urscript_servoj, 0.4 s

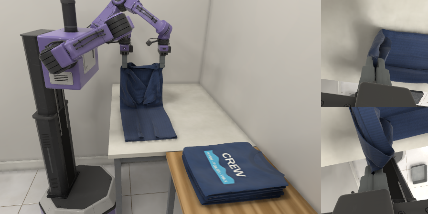R joints 119 -3 86 101 -33 -97 120, 290 127 271, 0 0 -100, 17 -99 0, 5. L joints 147 22 30 99 -16 -76 66, 506 176 271, 1 0 -100, 16 -99 0, 7. Torso joints 768. Base. Camera 507 -1160 638, 0 90 -44, 100 2 6
servoj([2.0763, -0.0454, 1.5067, 1.7589, -0.5675, -1.6875, 2.0891]) # right
rq_move(243) # right
servoj([2.5724, 0.3866, 0.5262, 1.7318, -0.2765, -1.3252, 1.1501]) # left
rq_move(237) # left
set_torso([0.768])
set_base([0.000, 0.000, 0.0000])

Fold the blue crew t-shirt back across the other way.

servoj([1.9907, -0.2515, 1.4478, 1.6076, -0.6854, -1.5986, 2.0918]) # right
rq_move(250) # right
servoj([2.5607, 0.5073, 0.4095, 1.8427, -0.4441, -1.1939, 1.0748]) # left
rq_move(241) # left
